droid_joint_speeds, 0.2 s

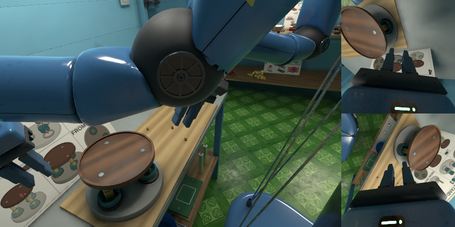R joints -51 0 108 -5 -80 94, 377 128 202, 35 31 -88, 59 65 47, 24. L joints 26 35 61 15 -103 -54, 579 396 201, -1 -28 -96, 51 83 -24, 24. Torso joints 774. Base. Camera 212 497 477, 40 -75 -53, -90 -43 -7

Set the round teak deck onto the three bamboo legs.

done
